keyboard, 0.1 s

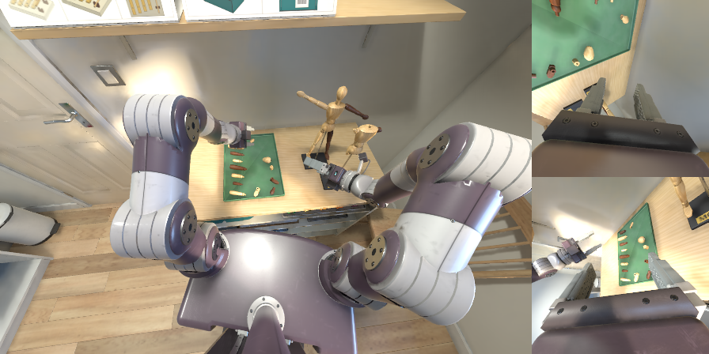R 181 533 371, -61 39 69, 65 74 16, 94. L -66 559 540, 39 70 60, 2 -65 76, 51. Base. Camera 796, 0 85 52, 100 0 0

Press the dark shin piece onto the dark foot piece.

R> d1 L> d1 B -3 11 0.0
